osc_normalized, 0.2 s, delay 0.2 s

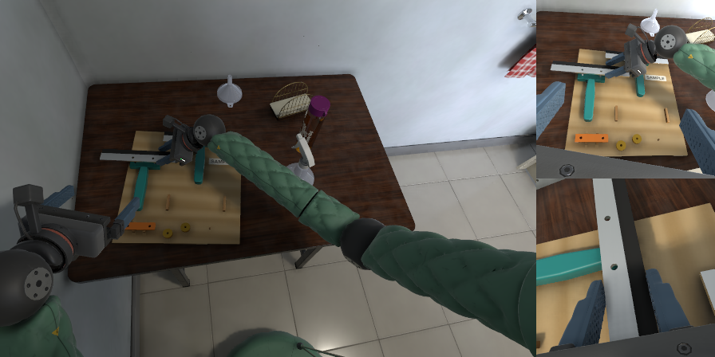R 862 -19 60, 38 63 -68, 86 -51 0, 39. L 627 141 365, 62 -54 -57, -65 -76 0, 110. Base. Camera 307 61 906, 34 -34 -88, -53 -84 12

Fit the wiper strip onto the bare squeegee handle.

[0.001, -0.001, -0.082, 0.000, 0.000, 0.000, 0.99, 0.002, 0.000, -0.001, 0.000, 0.000, 0.000, -1.00, 0.000, 0.000, 0.000]
